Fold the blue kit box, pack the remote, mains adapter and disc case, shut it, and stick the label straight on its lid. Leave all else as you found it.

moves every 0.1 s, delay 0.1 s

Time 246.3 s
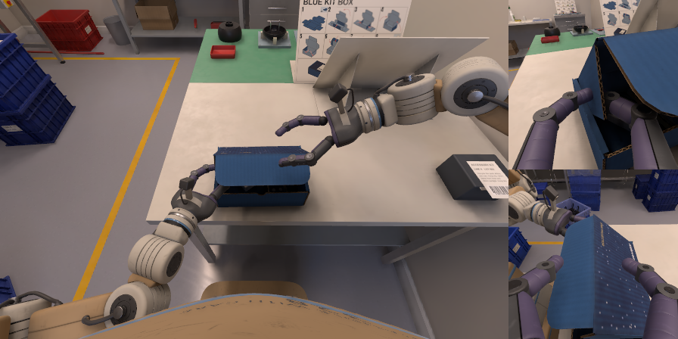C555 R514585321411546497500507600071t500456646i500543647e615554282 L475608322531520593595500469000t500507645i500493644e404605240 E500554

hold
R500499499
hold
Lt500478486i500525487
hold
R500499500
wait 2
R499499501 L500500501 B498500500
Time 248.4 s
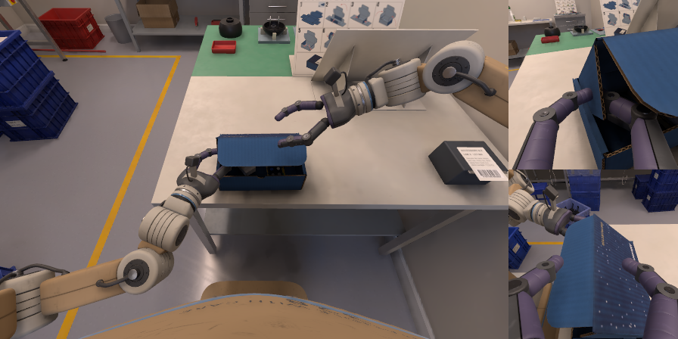C555 R515585335411545497500507600071t500456646i500543647e607550289 L476608336531520593595500469000t500507645i500493645e403602251 E500554

R499499504 L500500504t500477485i500524487 B494500500
R500499502
hold
L500500499
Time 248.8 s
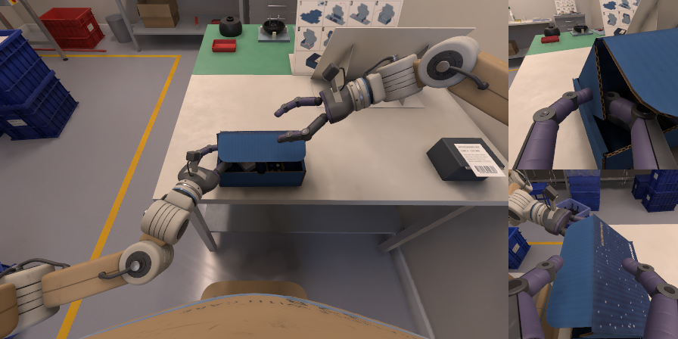C555 R515585337411546497500507600071t500456646i500543647e606550290 L476608338531520593595500469000t500507645i500493645e403601252 E500554

hold
hold
hold
R492506497i500499500 L500499499500500500500
R485513495499499500500t500507499i500490499
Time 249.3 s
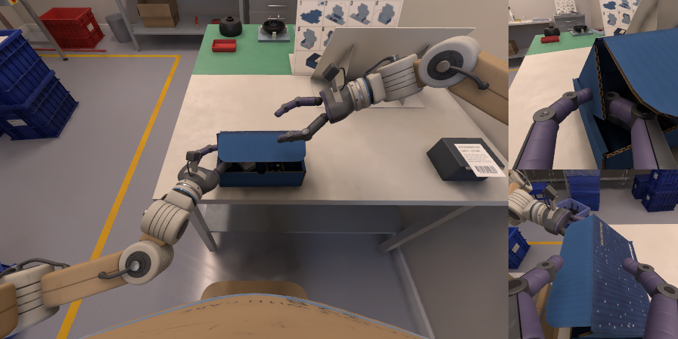C555 R514585337411546497500506600071t500456646i500543647e605550290 L476608338531520593595500469000t500507645i500493645e403601252 E500554

R481516494499499501500t500504500i500497500
R483514495t500507499i500490499 Lt500482490i500518492
R490512495502500500500t500503500i500499500 Lt500494497i500507498
R496508495505500499500t500509499i500486498 Lt500501500i500499500
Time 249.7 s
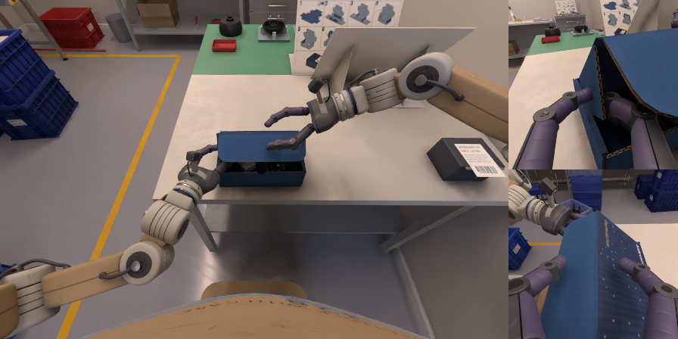C555 R507592335411545496499507600057t500462646i500535646e602555291 L476608338530519593595500469000t500507645i500493645e403601252 E500554

R499505496t500501501i500501501 L500499499t500503500i500497500
R500501498i500503501 L500499498t500504500i500495500
Rt500497501i500505501 L500498491t500511500i500488501
Rt500498500i500504500 L499498483
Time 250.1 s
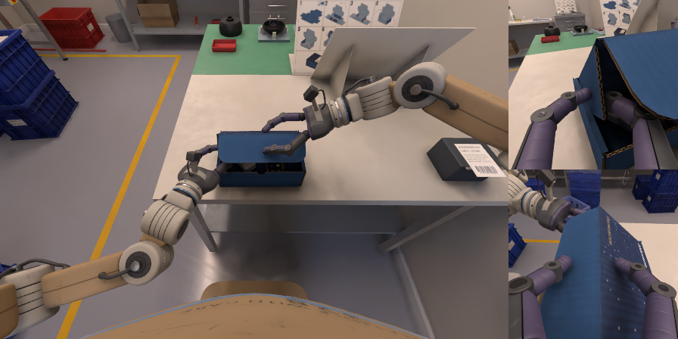C555 R507594334411546498499503600055t500464646i500535647e603556290 L476608337531520593595500469009t500514645i500488645e403602251 E500554

Rt500498500i500501500 L496498477
L492498476t500506501i500494501
L488499483499502501500t500506501i500493501
Rt500501500 L486498491498506503500
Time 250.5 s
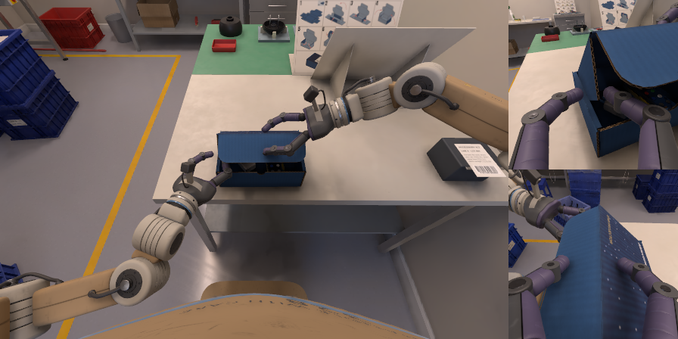C555 R507594334411546498499503600058t500463646i500537647e603556290 L473608329531520593595500468027t500522646i500479646e399602245 E500554

L485496497495515506500t500503500
L484496499492523509500
L483497503491527511500
L484499507490529512500
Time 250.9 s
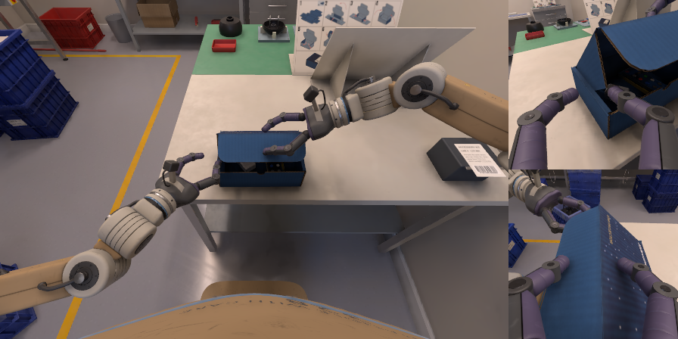C555 R507594334411546497499503600058t500463646i500537647e603556290 L468607328549531582584506447036t500526646i500474647e376581254 E500554

L487501512490530512500
Rt500501499 L491501515490531510500e492453531
L496500517490531509500
L499499518491532508500
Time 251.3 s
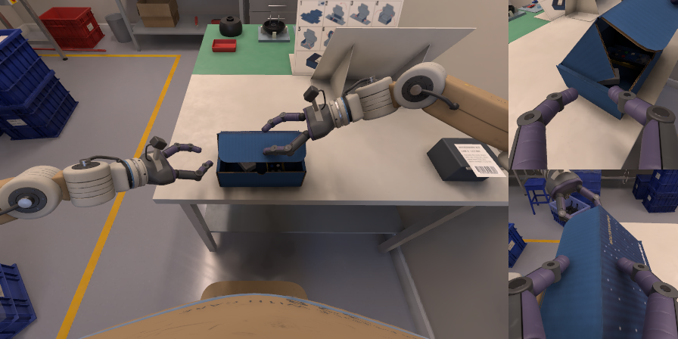C555 R507594334411546498499503600057t500463646i500537647e603556290 L465608333572547551554509416036t500526646i500474647e371561266 E500554

L504500517492533506500
Rt500501500i500499500 L507500516493531504500
L511499513495524502500
L514500509497517501500
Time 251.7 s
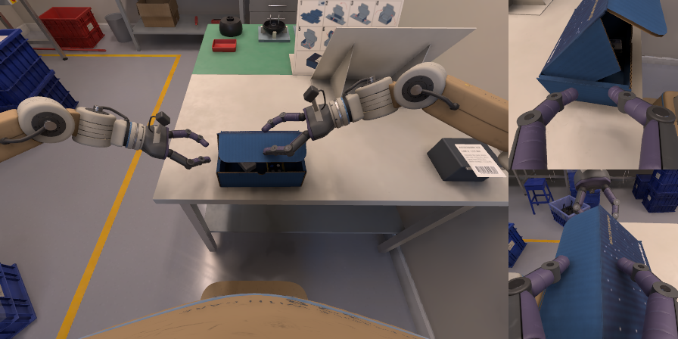C555 R507594334411546498499503600057t500463646i500537647e603556289 L467609339582556508509501400036t500526646i500474647e384555283 E500554

L515502505498509501500
L514504503
Rt500501501 L509507501
R500499498502500500500i500498500 L504510500
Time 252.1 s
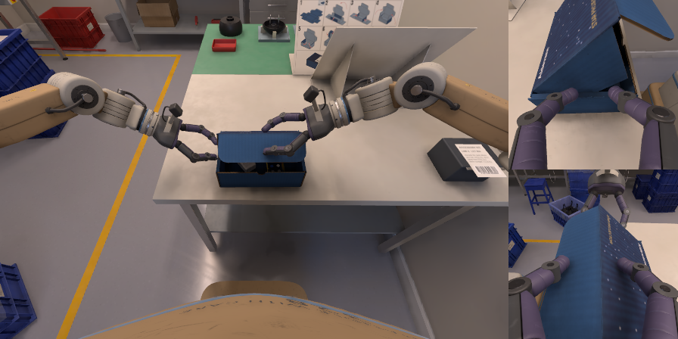C555 R507594334411546498499503600057t500463646i500537647e603556289 L472611341582557500501499400036t500526646i500474647e393554289 E500554

R500502498508500499500t500507499i500489498 L501509499
R500506497515500499500t500514497i500478495 L501507498
R500508496520500499500t500522494i500468490
R501508497522500498500i500471491
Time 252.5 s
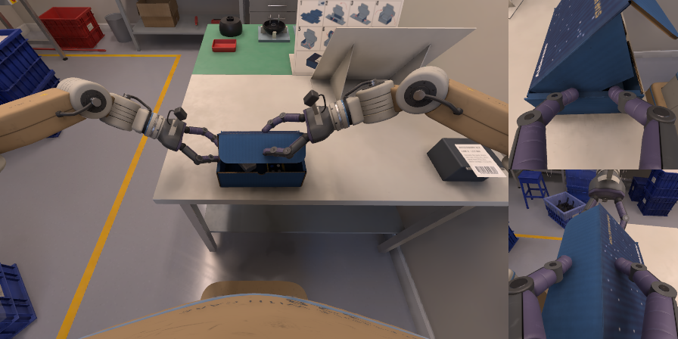C555 R507596334412547504499488599039t500471645i500527645e606558287 L472613342583556501501500400036t500527646i500474646e394555290 E500554

R501509498521500498500t500513497i500479494 Li500499500
R501510498518501498500t500507499i500484496
R501510497516501498500t500501501i500490498
R501510498514500498500t500494502i500499501e505506494
